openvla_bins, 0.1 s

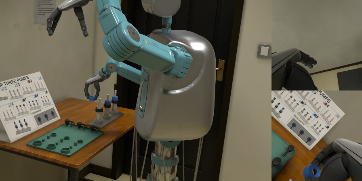R -244 35 2074, -8 96 25, -92 -17 36, 28, tips 15 23 124, 21 66 126, 4 66 126. L -232 -200 1286, -7 96 26, 99 4 12, 96, tips 15 12 123, 21 -106 124, 4 -106 125. Base. Camera 761, 7 -96 -26

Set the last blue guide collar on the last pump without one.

138 122 133 128 128 128 35 128 128 128 128 128 128 128 128 128 128 128 128 128 128 128 255 128 128 128 128 128 128 128 128 128 128 128 128
